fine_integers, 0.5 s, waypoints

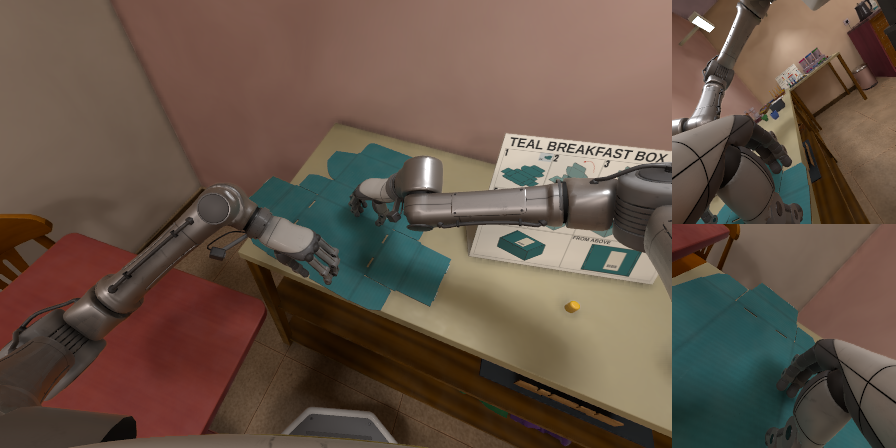R 646 -45 33, 5 -3 -100, 58 81 0, 45, tips 14 20 134, 25 81 135, 6 82 135, -11 82 131. L 436 70 87, -9 -38 -92, 24 89 -39, 45, tips 14 -20 134, 25 -81 136, 6 -81 135, -11 -82 131. Base. Head 4 52. Camera 131 5 662, 61 4 -79, 7 -100 0
64619,-4453,3311,9414,29335,-233,4521,1358,2002,13381,2475,8127,13511,637,8160,13532,-1122,8203,13137,43571,6991,8727,-4014,-30165,6168,4492,1359,-2005,13380,2465,-8099,13580,631,-8135,13529,-1121,-8199,13130,0,0,0,704,9089

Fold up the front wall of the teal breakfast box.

64590,-4397,506,9390,29274,-185,4543,1306,1983,13361,2473,8128,13509,639,8161,13535,-1124,8195,13135,42836,3948,3678,-4168,-30148,6174,4532,1380,-1992,13381,2471,-8117,13582,631,-8137,13533,-1125,-8181,13127,0,-3,0,707,9088
